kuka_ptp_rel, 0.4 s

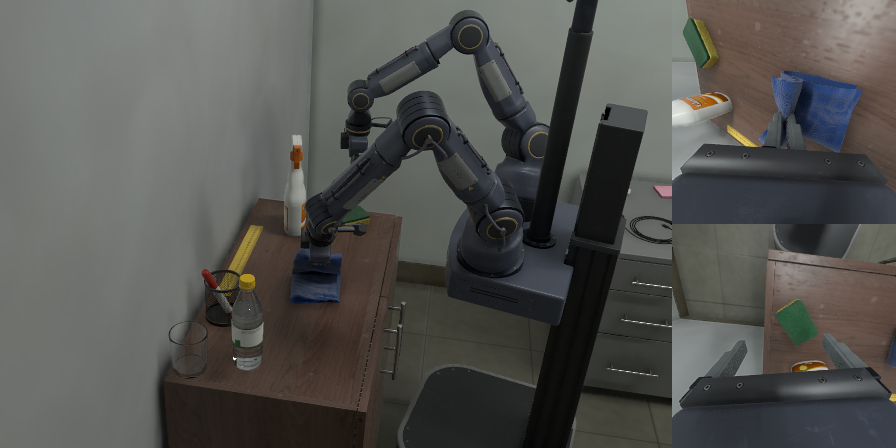R joints -38 44 -23 90 -3 55 -2, 483 -49 142, 0 0 -100, -41 91 0, 110. L joints 31 28 2 108 21 38 -24, 442 296 80, 23 -46 -86, -33 79 -52, 7. Torso joints 516. Camera -158 1779 1124, 30 -81 -51, -92 -38 5

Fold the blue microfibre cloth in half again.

R: PTP_REL {A1 0.04, A2 -0.01, A3 0.01, A4 0.05, A5 0.01, A6 -0.07, A7 -0.04}
L: PTP_REL {A1 13.98, A2 8.04, A3 4.32, A4 -3.99, A5 7.86, A6 4.39, A7 -17.39}
L: GRIP(4.5)
